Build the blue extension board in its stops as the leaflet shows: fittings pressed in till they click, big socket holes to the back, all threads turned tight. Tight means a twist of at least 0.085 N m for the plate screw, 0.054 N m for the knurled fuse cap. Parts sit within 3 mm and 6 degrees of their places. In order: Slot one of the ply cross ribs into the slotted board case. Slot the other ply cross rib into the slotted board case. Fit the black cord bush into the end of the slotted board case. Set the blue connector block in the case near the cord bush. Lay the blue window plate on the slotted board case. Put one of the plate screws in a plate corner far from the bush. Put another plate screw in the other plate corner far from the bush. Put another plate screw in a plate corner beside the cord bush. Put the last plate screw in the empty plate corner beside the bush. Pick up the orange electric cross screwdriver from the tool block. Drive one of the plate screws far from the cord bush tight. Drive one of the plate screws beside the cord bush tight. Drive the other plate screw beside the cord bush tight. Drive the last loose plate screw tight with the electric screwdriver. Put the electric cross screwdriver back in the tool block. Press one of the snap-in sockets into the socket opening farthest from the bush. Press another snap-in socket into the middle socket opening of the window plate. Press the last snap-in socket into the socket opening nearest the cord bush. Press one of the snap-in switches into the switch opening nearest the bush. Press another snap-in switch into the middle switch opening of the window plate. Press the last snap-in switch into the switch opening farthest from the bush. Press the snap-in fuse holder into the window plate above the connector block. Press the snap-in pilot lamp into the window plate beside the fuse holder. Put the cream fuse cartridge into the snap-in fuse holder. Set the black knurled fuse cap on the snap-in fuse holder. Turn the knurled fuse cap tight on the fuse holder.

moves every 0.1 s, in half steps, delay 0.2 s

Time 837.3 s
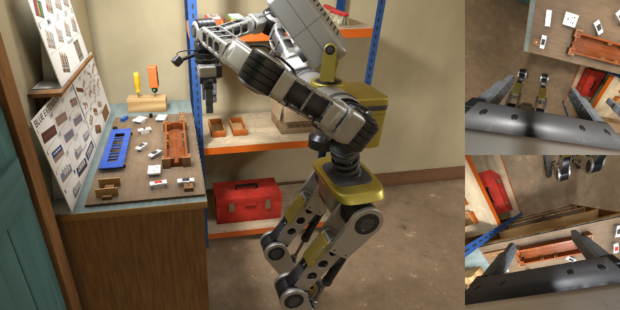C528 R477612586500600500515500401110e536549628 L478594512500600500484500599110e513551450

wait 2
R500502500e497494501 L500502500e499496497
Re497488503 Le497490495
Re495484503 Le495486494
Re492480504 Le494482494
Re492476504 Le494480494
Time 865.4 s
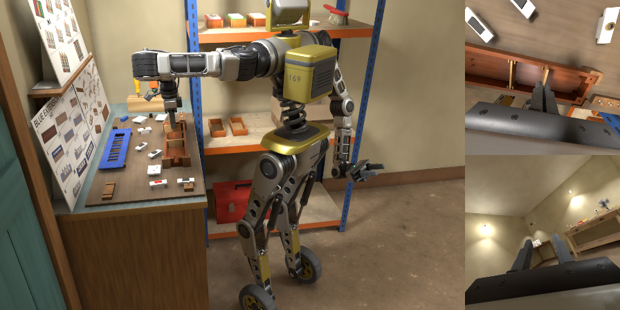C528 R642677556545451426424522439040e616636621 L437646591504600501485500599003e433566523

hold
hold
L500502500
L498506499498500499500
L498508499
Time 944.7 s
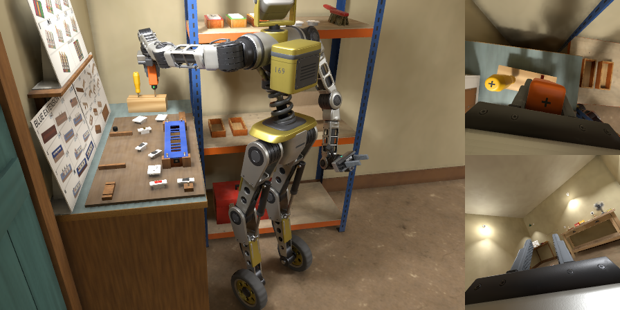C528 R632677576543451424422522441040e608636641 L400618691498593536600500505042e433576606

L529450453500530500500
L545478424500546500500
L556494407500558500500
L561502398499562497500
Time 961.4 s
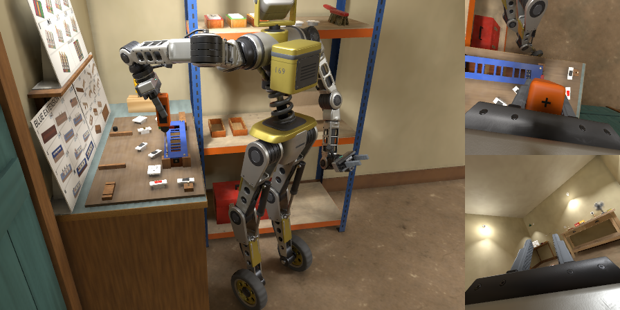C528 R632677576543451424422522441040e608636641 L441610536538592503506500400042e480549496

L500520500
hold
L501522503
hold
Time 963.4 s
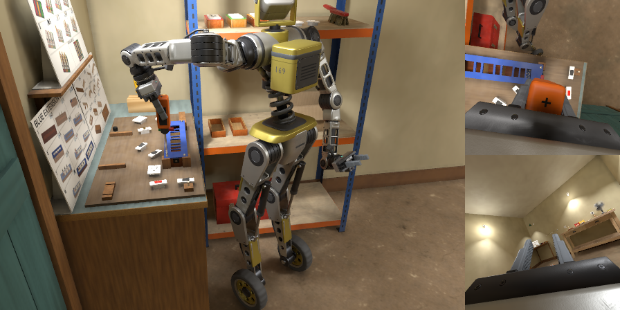C528 R632677576543451424422522441040e608636641 L441612536537593503507500400042e480549496

L503516499
hold
L503516499
hold
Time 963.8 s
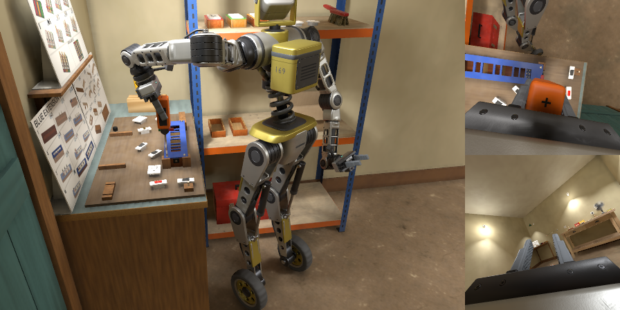C528 R632677576543451424422522441040e608636641 L441612536537593502507500400042e480549496

hold
hold
L502516501
hold
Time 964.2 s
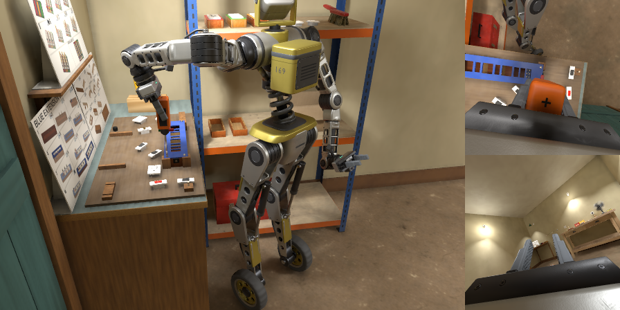C528 R632677576543451424422522441040e608636641 L441612536537593503507500400042e480549496

hold
L503516499
hold
hold
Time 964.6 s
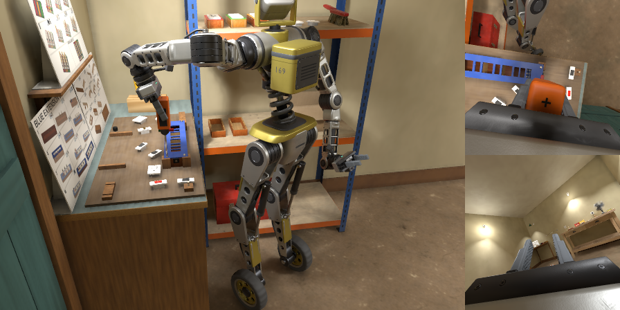C528 R632677576543451424422522441040e608636641 L441612536537593503508500400042e480549496

hold
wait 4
L498508499
L498500499
L498500499501502498500
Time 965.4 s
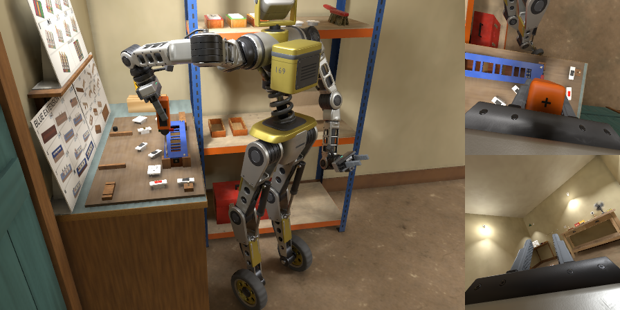C528 R632677576543451424422522441040e608636641 L441612536537593503508500400042e480549496

L498498499500498500500
L500498500500492500500
L500498500500486500500
L500490500500488500500
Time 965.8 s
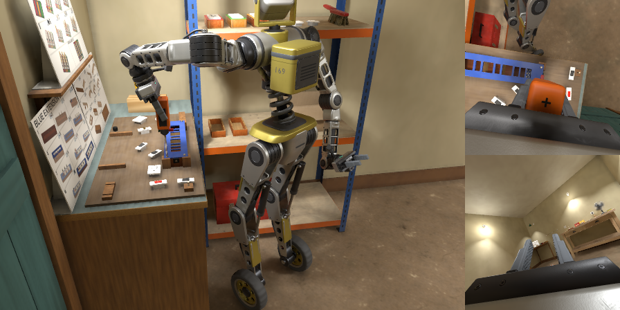C528 R632677576543451424422522441040e608636641 L441612536538593504509500400042e480549496

L500484500
L500488500
hold
hold
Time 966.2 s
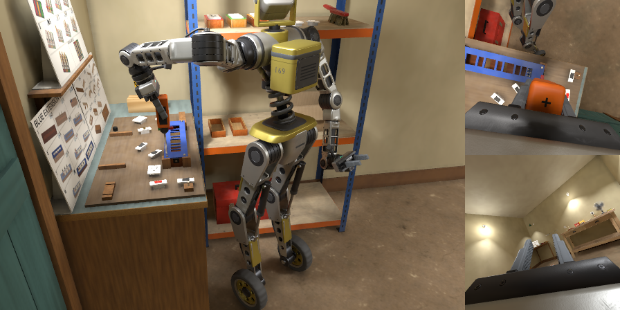C528 R632677576543451424422522441040e608636641 L441610536537593506516500401042e481548496

L498486512
L496476526500496500500
L493482555500488500500e469508505
L489492581500478500500e453514508
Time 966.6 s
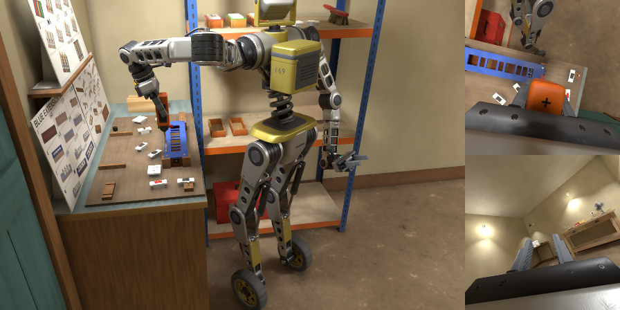C528 R632677576543451424422522441040e608636641 L440608538537593506516500401042e481548496

L485496596500474500500
L485496600500474500500
L487496603500474500500
L485498602502474501500
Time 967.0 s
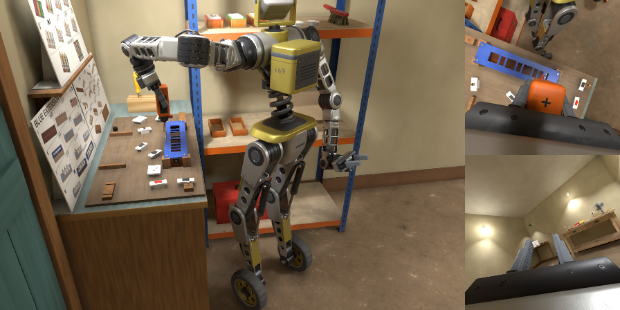C528 R632677576543451424422522441040e608636641 L438607555536593512532500405042e471550498

L485496602502474501500
L485496600500474500500
L485496602500474500500
L485496602502474501500
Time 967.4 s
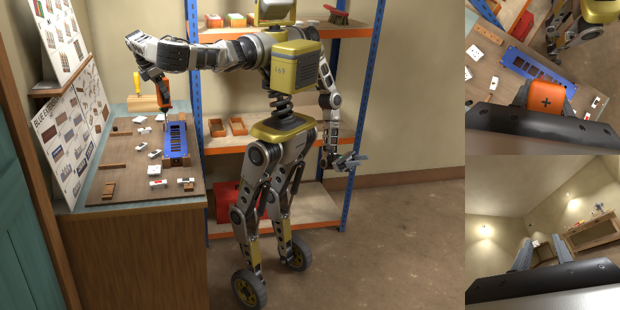C528 R632677576543451424422522441040e608636641 L435606577533593518549500413042e456554504

L485496602502474501500
L485496600500474500500
L485496596500474500500e442556578
L487498588502474501500e456538572
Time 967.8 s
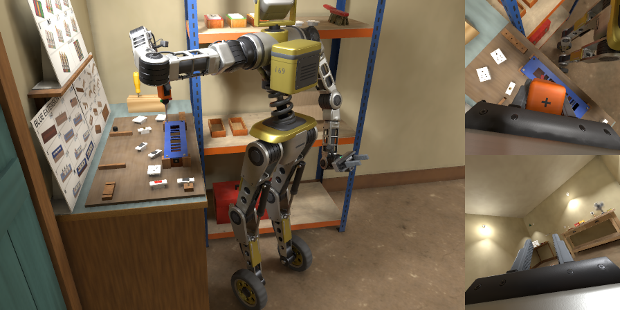C528 R632677576543451424422522441040e608636641 L431606599529593524565500424042e439567517

L491508562502484501500
L495518536500494500500
L498514514
hold
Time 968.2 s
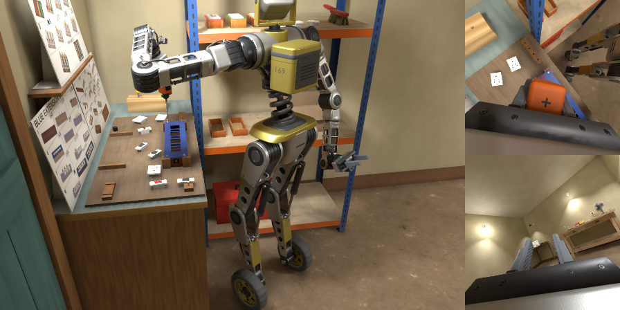C528 R632677576543451424422522441040e608636641 L429607616525593528575500434042e429576532

L501498498
hold
hold
hold
L498502499
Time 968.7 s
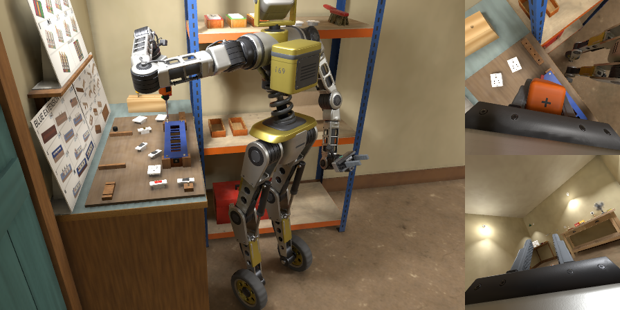C528 R632677576543451424422522441040e608636641 L428608617525593528575500434042e429577533

L496508499
L498510499
L500510500
L500510500501500498500
L500514500
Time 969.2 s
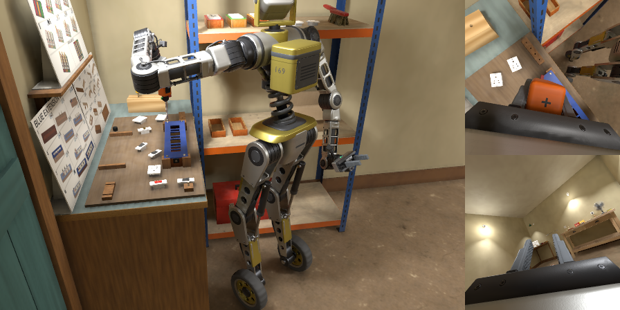C528 R632677576543451424422522441040e608636641 L428610617525593528575500434042e429578533

L502516501
L502518501
hold
hold
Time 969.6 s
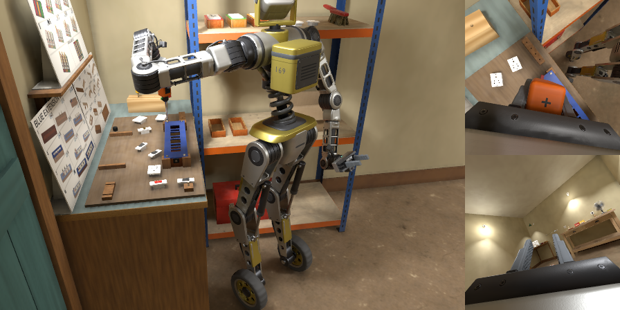C528 R632677576543451424422522441040e608636641 L428610617524593529575501434042e429578533

L502518501
L502518501
L502518501
hold
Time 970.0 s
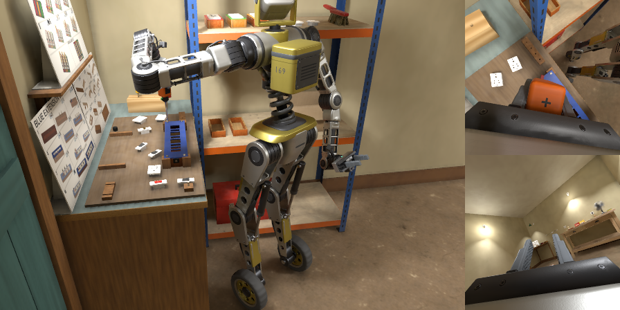C528 R632677576543451424422522441040e608636641 L428610617524593529575501434042e429578533

L502518501
hold
L502518501
hold
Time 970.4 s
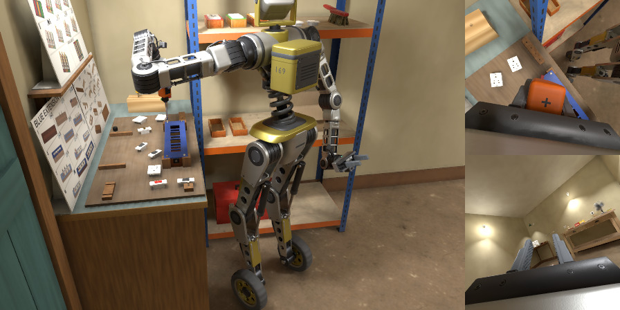C528 R632677576543451424422522441040e608636641 L428611617524593529575501434042e429578533

hold
hold
L502516501
L502516501
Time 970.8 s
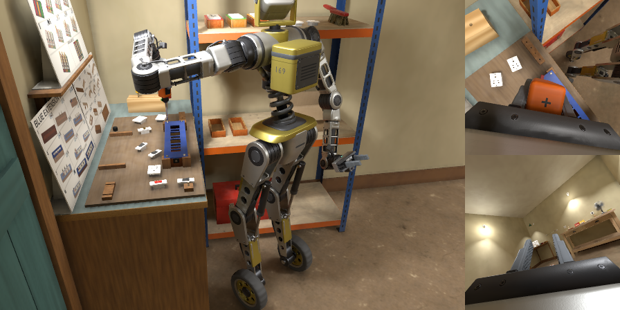C528 R632677576543451424422522441040e608636641 L428611617524593529575501434042e429578532

L502516501
L502516501
L502516501
L502516501
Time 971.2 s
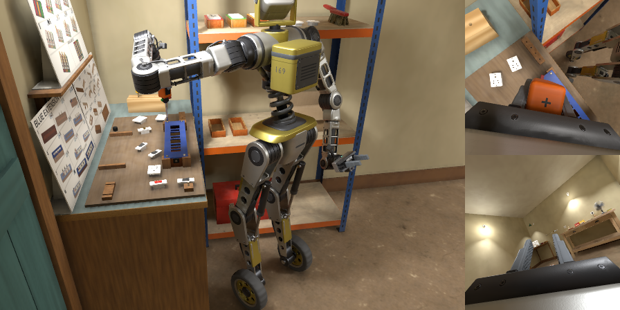C528 R632677576543451424422522441040e608636641 L428612617524593529575501434042e429578532

hold
L502516501
hold
hold
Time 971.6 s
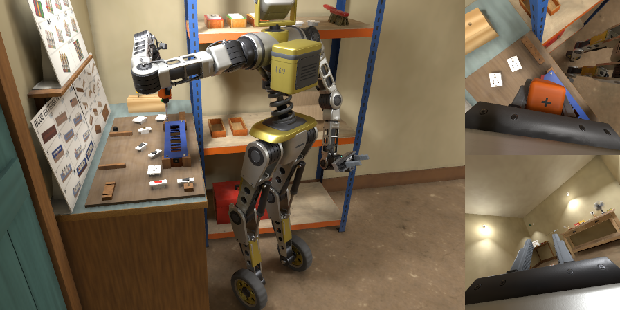C528 R632677576543451424422522441040e608636641 L428612617524593529575501434042e429578532

L502514501
hold
L502514501
hold
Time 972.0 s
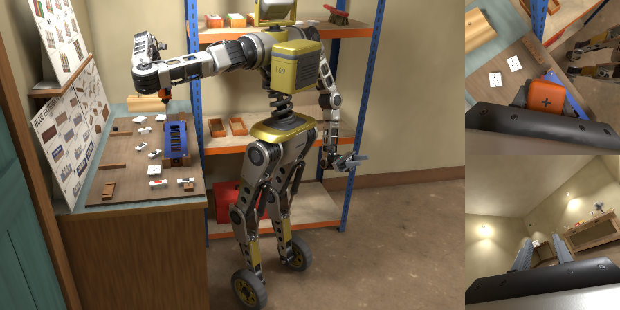C528 R632677576543451424422522441040e608636641 L428612617524593529575501434042e429578532

L502516501
hold
hold
hold
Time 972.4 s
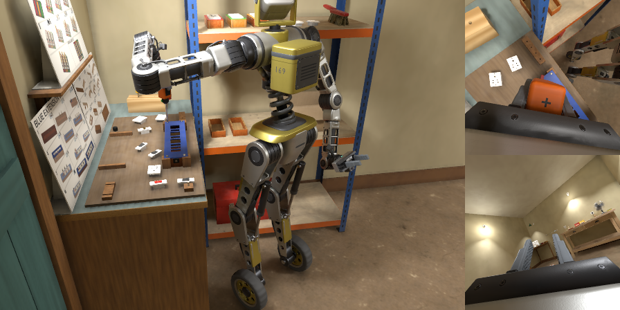C528 R632677576543451424422522441040e608636641 L428612617524593529576500435042e429578532

hold
hold
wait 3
L500508500
L500502500
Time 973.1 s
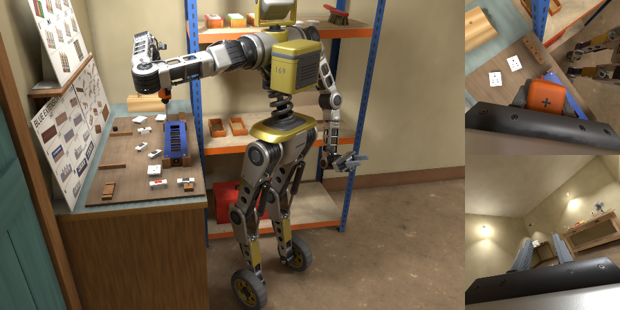C528 R632677576543451424422522441040e608636641 L428612617524593529576500435042e429578532

L500500500500502500500
L500500500500498500500
L500498500500492500500
L500498500500486500500
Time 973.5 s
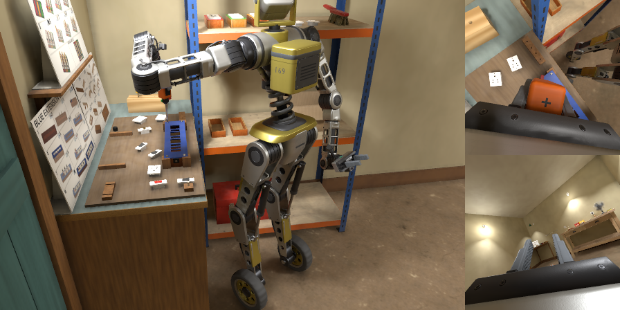C528 R632677576543451424422522441040e608636641 L428612617524593529576500436042e429578532

L500490500500488500500
L500484500
hold
L500494500
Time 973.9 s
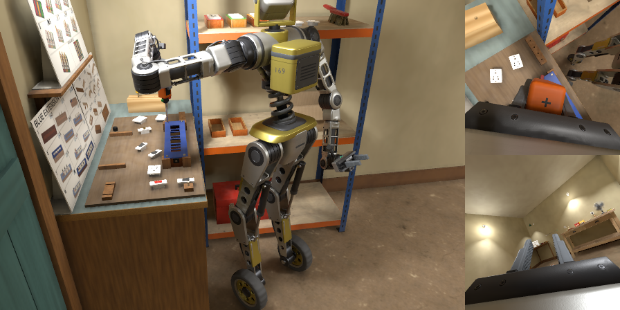C528 R632677576543451424422522441040e608636641 L428611617522593531581500441042e430577531

hold
hold
L495486511500496500500
L489476528500492500500
L479480560500486500500
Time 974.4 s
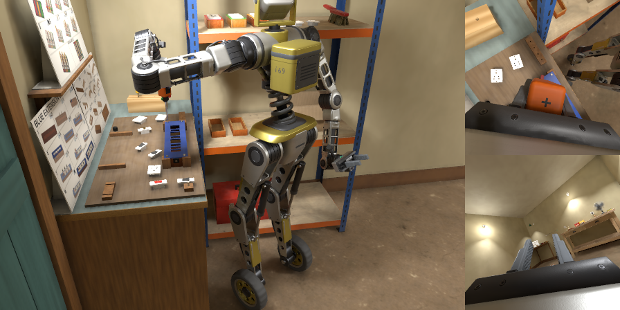C528 R632677576543451424422522441040e608636641 L427610617522593531581500442042e430577531

L468488589500478500500
L463494604500472500500
L463494606502470501500
L463492606502472501500
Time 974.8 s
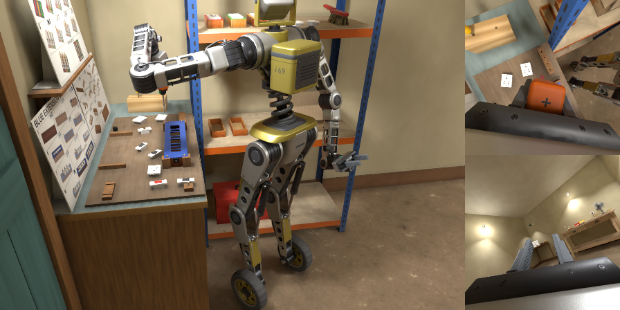C528 R632677576543451424422522441040e608636641 L422607631518593533588500453042e425581544

L460492607501472503500
L460494607499472502500
L461494605500472500500
L461492605502472501500
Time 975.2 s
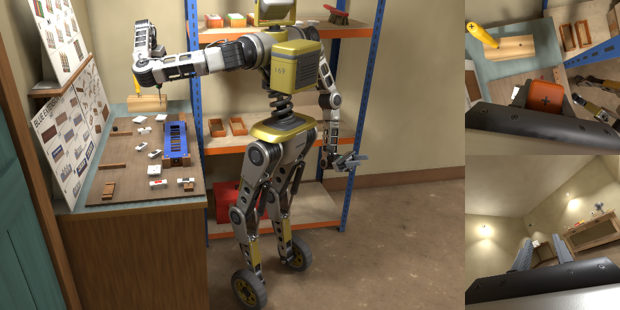C528 R632677576543451424422522441040e608636641 L413606654510593536596500472042e422582566

L460492607501470503500
L461492603501472503500
L463494597502474501500
L472504571502480501500
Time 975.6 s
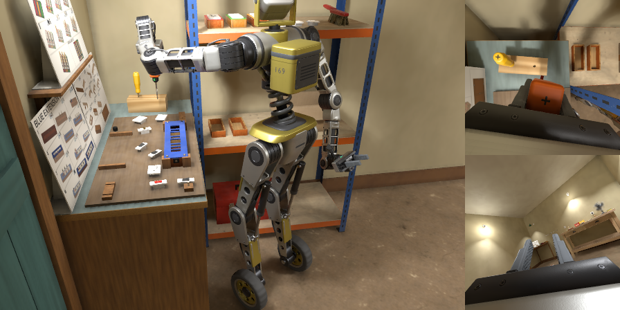C528 R632677576543451424422522441040e608636641 L405605677503593537600500493042e425578589

L483514541501488503500
L489512515501494503500
hold
L500498500
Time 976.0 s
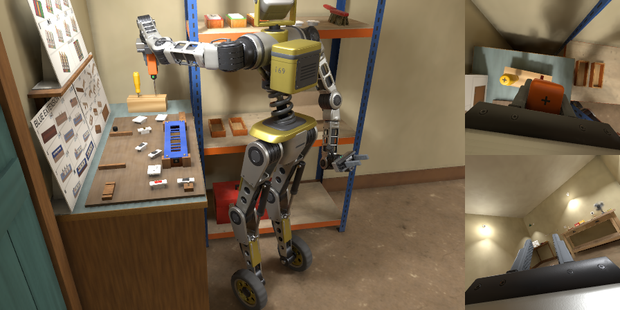C528 R632677576543451424422522441040e608636641 L400606690498593538600500505042e433572606

hold
L500500500
L500506500502500501500
L500516500504500499500
L500526500504500499500
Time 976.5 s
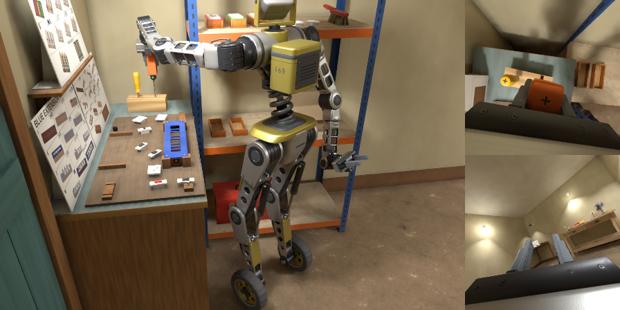C528 R632677576543451424422522441040e608636641 L400607691497592538600500506042e433572607

L500532500
L500548500502500501500
L497572501
L497572503
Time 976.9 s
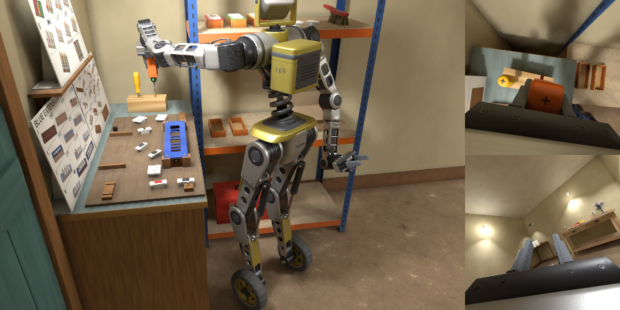C528 R632677576543451424422522441040e608636641 L400609690497591540600501506042e432575605

L499534502
L502518501
L501514503
L499508502
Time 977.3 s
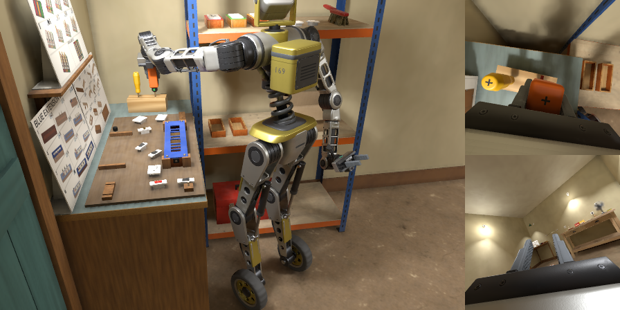C528 R632677576543451424422522441040e608636641 L400623690497592540600500506042e432581604

hold
hold
hold
hold
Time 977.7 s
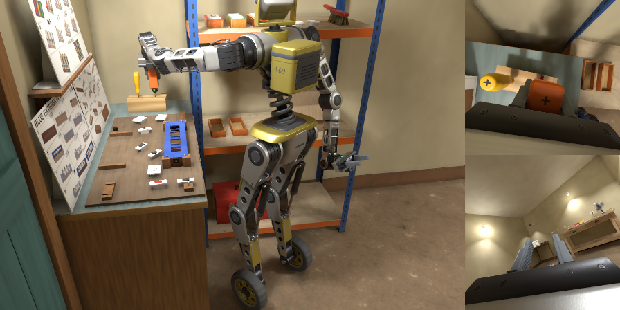C528 R632677576543451424422522441040e608636641 L400623691497592540600500506042e432581604

hold
hold
L499504502
L499502502502500501510
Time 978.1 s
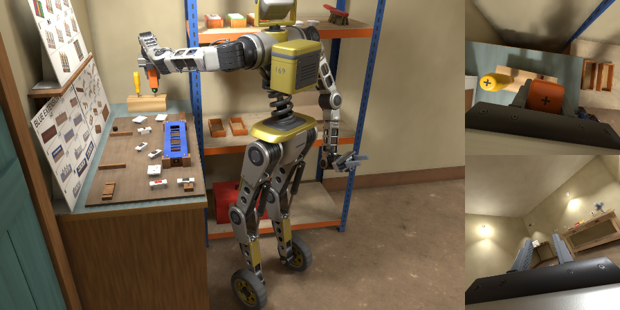C528 R632677576543451424422522441040e608636641 L400623691497592540600500506042e432581604

L499500502
hold
hold
L500498500
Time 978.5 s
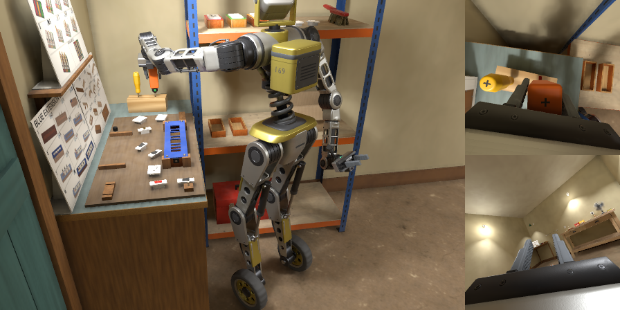C528 R632677576543451424422522441040e608636641 L400623691497591540600501506052e432581604

L500480500
L500454500
L500424500
L501410496498502499500
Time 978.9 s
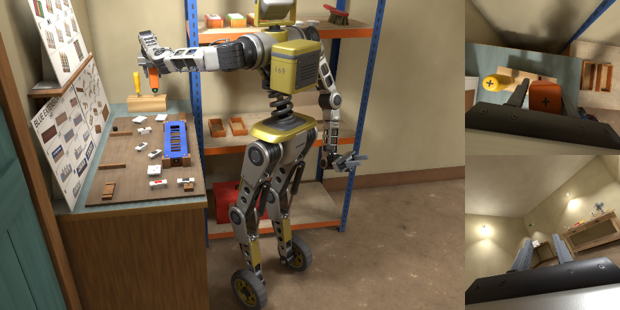C528 R632677576543451424422522441040e608636641 L400620691497591541600501506052e432581604

L500424485496516499500
L497452470493532502500
L493480454491550503500
L491496441486566504520
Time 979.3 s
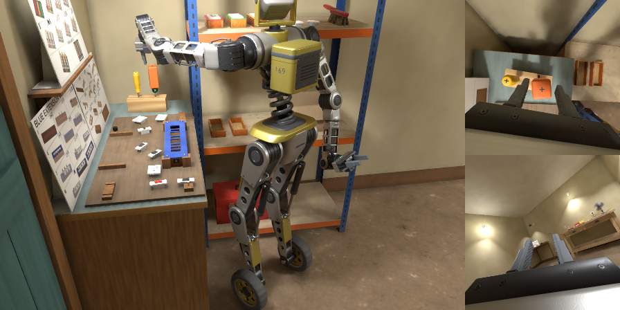C528 R632677576543451424422522441040e608636641 L400604689500592539600501498052e432572605

L492506431484572503500
L491512428486574506500
L488532431489572509500
L488552440492572512500
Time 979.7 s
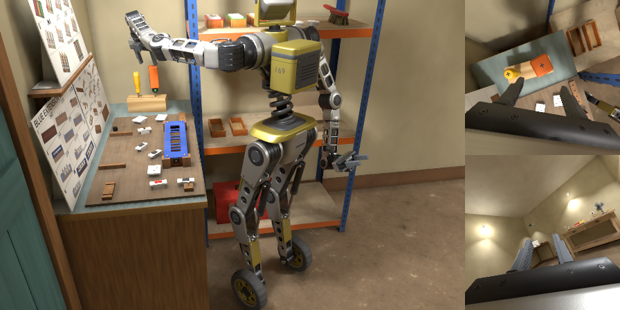C528 R632677576543451424422522441040e608636641 L398603675514596526587501452072e431568604

L489572440493572515500
L488582440495570515500
L486588439495568515500
L486588439495568515500
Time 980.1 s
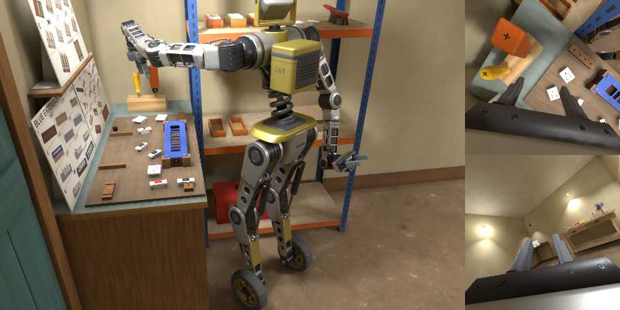C528 R632677576543451424422522441040e608636641 L396615662515598513550504413072e427573597

L486588439496570513500
L486586439498570514500
L484582443498568514500
L486576450496562513500
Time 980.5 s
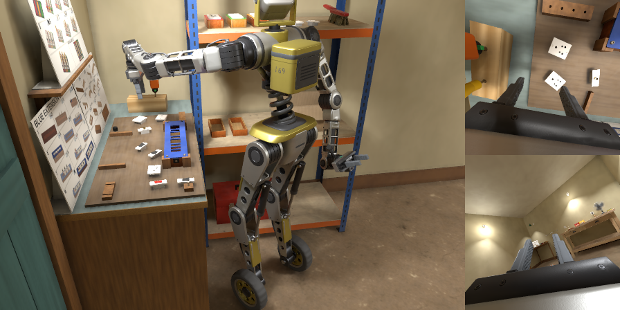C528 R632677576543451424422522441040e608636641 L393634648508600503500503400072e424582586

L490558465497542510500
L495540482499520504500
L499518496
L500506500
